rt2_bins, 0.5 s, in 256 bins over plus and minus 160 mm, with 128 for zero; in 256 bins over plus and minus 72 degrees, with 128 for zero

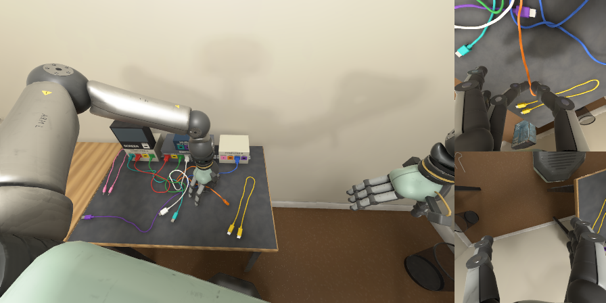R 424 -331 275, 0 0 -100, 0 100 0, 126, tips 0 -75 145, 23 74 147, 0 74 147, -23 74 147. L 451 175 98, -3 -5 -100, 82 -57 0, 0, tips 0 10 146, 23 -78 145, 0 -7 148, -23 -78 145. Base. Camera 131 18 706, 64 17 -75, 25 -97 0

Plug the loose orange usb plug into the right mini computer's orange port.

0 128 128 128 128 128 128 0 128 128 128 128 128 128 128 128 128 128 128 128 145 152 83 128 128 125 254 128 128 128 128 128 128 128 128 128 128 128 128 128 128 128
